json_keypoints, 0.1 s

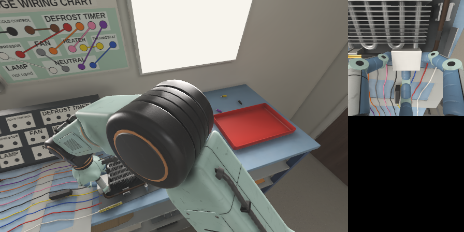R 376 378 51, 0 1 -100, -90 43 0, 39, tips 0 -34 146, 29 19 146, -11 6 145. Base. Camera 54 185 633, 69 -22 -69, -30 -95 0
{"arm": {"points": [376.0, 376.9, 170.7, 402.6, 365.2, 50.7, 349.7, 390.2, 50.8], "thumb": [0.0, -34.1, 146.4], "index": [29.4, 19.1, 145.9], "middle": [-10.9, 6.5, 144.6]}, "base": [0.0, 0.0, 0.000]}

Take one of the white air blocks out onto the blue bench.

{"arm": {"points": [376.1, 377.0, 174.3, 395.9, 368.4, 54.2, 356.5, 387.0, 54.3], "thumb": [0.0, -21.5, 142.8], "index": [17.6, 8.5, 141.4], "middle": [-1.4, 0.2, 138.9]}, "base": [0.0, 0.1, 0.000]}
